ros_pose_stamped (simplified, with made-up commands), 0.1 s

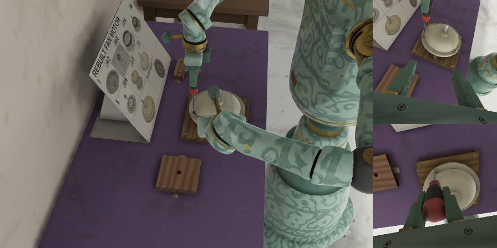R 464 24 213, 1 0 -100, -14 -99 0, 26. L 415 242 258, 0 -76 -64, -100 0 1, 60. Base. Camera 529 1022 1090, -3 -68 -73, -100 4 0
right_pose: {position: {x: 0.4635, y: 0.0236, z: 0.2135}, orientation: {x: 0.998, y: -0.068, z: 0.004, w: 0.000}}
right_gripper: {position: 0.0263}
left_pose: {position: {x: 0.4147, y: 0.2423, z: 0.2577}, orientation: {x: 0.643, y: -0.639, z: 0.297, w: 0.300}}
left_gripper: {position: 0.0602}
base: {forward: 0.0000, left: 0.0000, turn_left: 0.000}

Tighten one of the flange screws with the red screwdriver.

right_pose: {position: {x: 0.4628, y: 0.0227, z: 0.2113}, orientation: {x: 0.952, y: -0.307, z: 0.004, w: -0.003}}
right_gripper: {position: 0.0005}
left_pose: {position: {x: 0.4150, y: 0.2423, z: 0.2577}, orientation: {x: 0.642, y: -0.640, z: 0.296, w: 0.300}}
base: {forward: 0.0001, left: 0.0001, turn_left: 0.000}
